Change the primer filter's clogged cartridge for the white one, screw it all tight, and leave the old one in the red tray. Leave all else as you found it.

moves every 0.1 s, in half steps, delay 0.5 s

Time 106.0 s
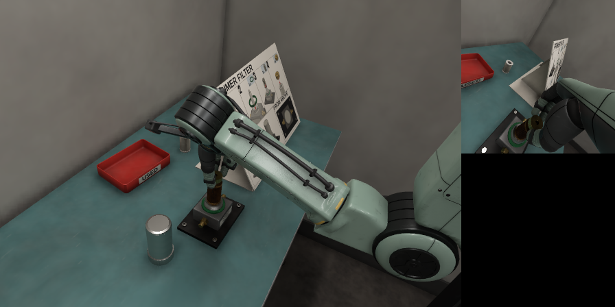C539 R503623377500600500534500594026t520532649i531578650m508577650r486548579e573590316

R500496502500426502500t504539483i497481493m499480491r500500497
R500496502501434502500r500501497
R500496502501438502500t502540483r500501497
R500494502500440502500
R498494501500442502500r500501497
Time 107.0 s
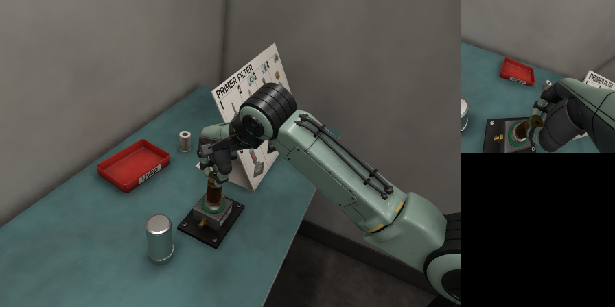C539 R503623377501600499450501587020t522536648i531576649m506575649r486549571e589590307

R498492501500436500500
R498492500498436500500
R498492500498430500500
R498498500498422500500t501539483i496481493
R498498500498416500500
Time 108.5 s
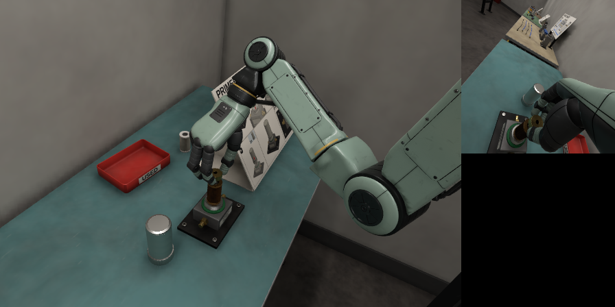C539 R503621378499600500424499435020t521536648i531576649m506575649r486552568e568588332

R496470499498522500500
R482484506500530500500
R467502510500534500500
R458518510500536500500t500538483
R459530508500536500500
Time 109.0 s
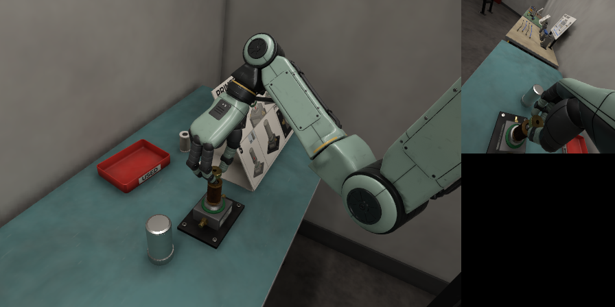C539 R502619378500600500424500435020t520536648i531576649m506576649r486552568e568587333

R463534507500536500500
R465536508500536500500
R465536508502536500500
R465536508502536500500
R465538508502536500500
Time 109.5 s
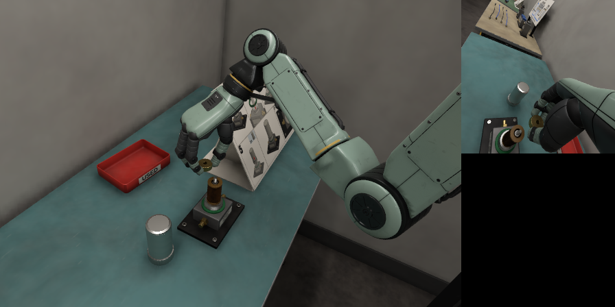C539 R496617379500600499409500459020t519536648i531576649m506576649r486552568e568588330

R465540508502536500500t504538484m501478490
R467540508502536500500
R468538506502536500500
R468540506501536502500
R469542507501538502500
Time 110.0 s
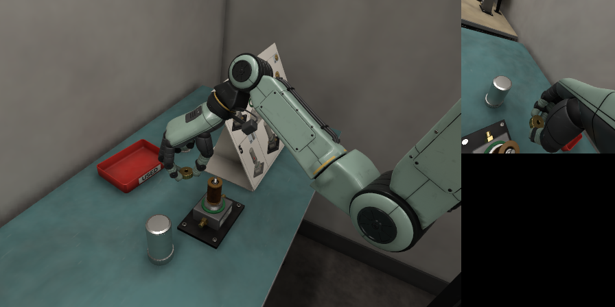C539 R486627382501600499400500493020t517537648i531576649m506577650r486552568e569589326

R472542505500538500500
R472542505500536498500
R476546506502536500500
R481546503502534500500t505538483
R489544502502522500500
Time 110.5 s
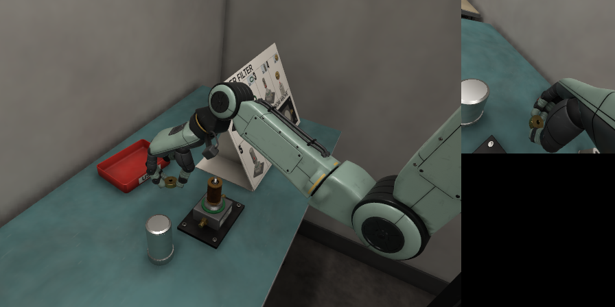C539 R476637384500600499404500527021t517536648i531575649m509577650r486552568e569589323

R496538499502510500500
R500528498
R500518498t506538483m498478489
hold
hold
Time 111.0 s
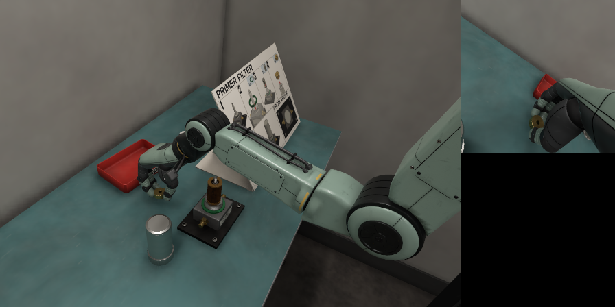C539 R469650386500600498419501558021t517536648i531575649m509577650r486552568e566589323

R502502500
hold
Rt503530489i497486495m499484493
Rt501510497i499495498m500494498
Rt499500500i501500500m501500500
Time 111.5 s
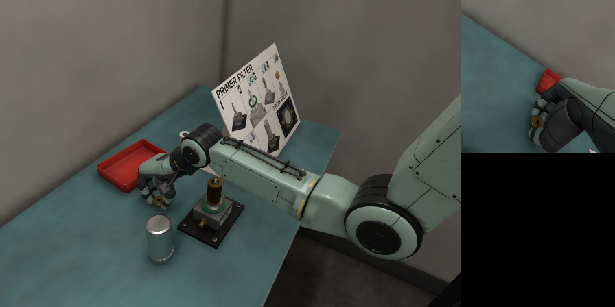C539 R468656386500600499421501562021t519536648i531576649m508577650r486552568e565588323

Rt499499500i501500500m501501500
Ri500501500m500501500
Rt500500499i499501500m500501500
Rt500498500i499503500m500503500
Rt500493500i499507500m500507500r500498503
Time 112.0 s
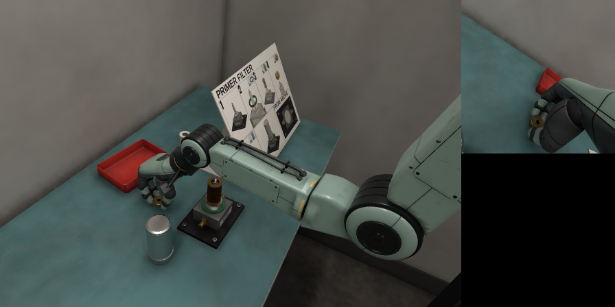C539 R468656386500600499421500562022t520536648i531576649m507577650r486552568e565589323

Rt500489500i499513500m500512500r500497507
Rt500485500i499514500m500515500r500497508
Ri500512500m500512500r500499507
Rt500498500i500508500m500508500r500500505
Rt500503501i500503501r500500503
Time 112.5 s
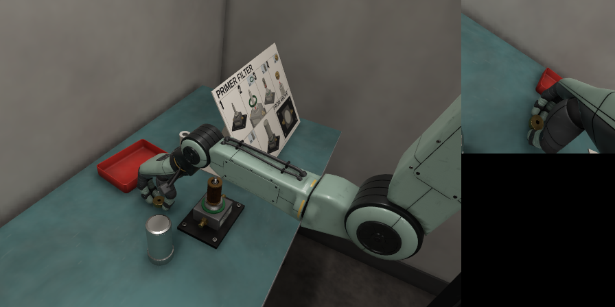C539 R468656386500600499421500562028t519532648i531580649m508580649r486552568e565589323

R498498500i500498501m500501501
R500494500500502500500i500497501m500499501
R500480500500504500500r500500501
R500464500500506502500i500496500m500495500
R502452500501518504500m500495500
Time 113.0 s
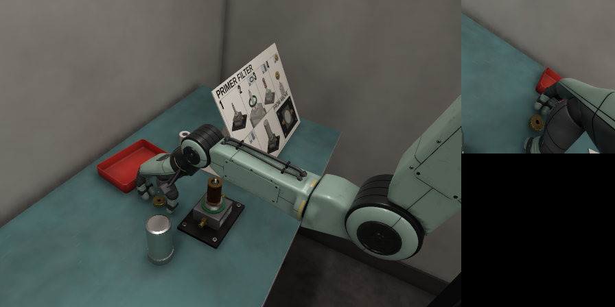C539 R468656386500600499421500562058t519519648i530597649m508596649r486549578e566589323

R506450499500530508500t501513498i500493499m500494499r500500498
R514452495500534510500t501500500i500499500m500498500r500499500
R521454491500534508500t500497500
R527456490500534508500r500500501
R531460489500534508500
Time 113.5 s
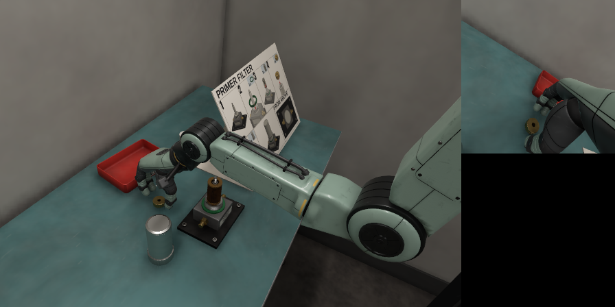C539 R469650386499600499424500566052t519521649i530592650m508594650r486549580e566589322

R533464490500534508500
R536464488498534508500
R536466486498534508500
R536466486500536508500
R536468486500536508500
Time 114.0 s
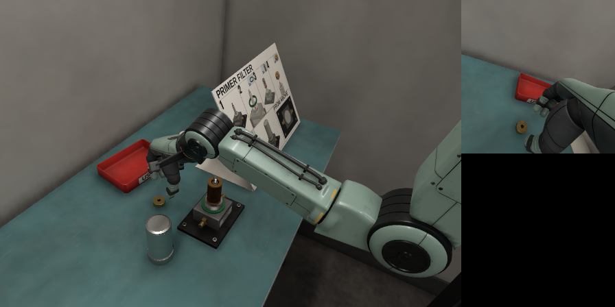C539 R474637384489599501450494586049t519522649i530590650m508591650r486548580e572590317

R537468484500534508500
R539468485500534508500
R539468485498534508500
R538470487498534508500
R538470487500534508500
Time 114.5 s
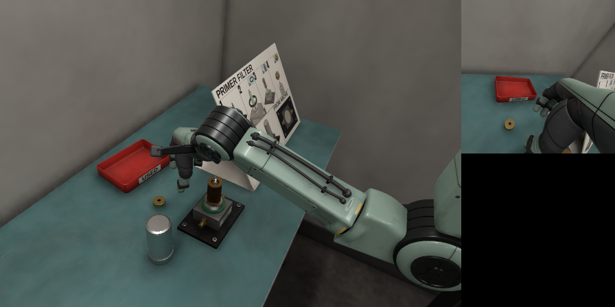C539 R483627381481598506482491598050t519521649i530590650m508591650r486548580e580590313

R541470485500534508500
R541472483498534508500
R543478484499534506500
R540488487499534506500
R524514494498536508500
